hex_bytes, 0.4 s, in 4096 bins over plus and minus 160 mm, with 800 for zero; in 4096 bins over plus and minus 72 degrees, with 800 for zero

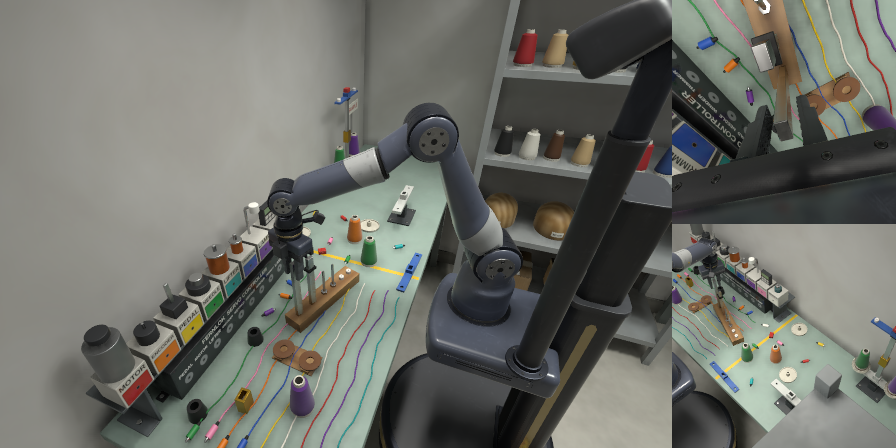R -123 636 706, 0 100 0, 76 0 -65, 30. Base. Camera 830, -1 57 82, 100 2 0

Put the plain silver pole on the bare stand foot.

7FF8028C2800800800BB1800800800
